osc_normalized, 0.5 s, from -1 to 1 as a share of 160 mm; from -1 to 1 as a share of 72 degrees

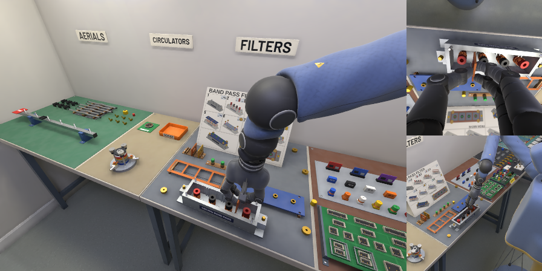R 512 32 98, 17 7 -98, 6 100 8, 0, tips 0 -12 176, 15 10 177, -15 9 178. Camera 140 25 577, 78 27 -57, 32 -95 0

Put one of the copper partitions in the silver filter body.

[-0.027, 0.004, -0.046, -0.008, -0.060, -0.007, 0.99, 0.000, 0.000, 0.000, 0.000, 0.000, 0.000, 0.000, 0.000, 0.000]
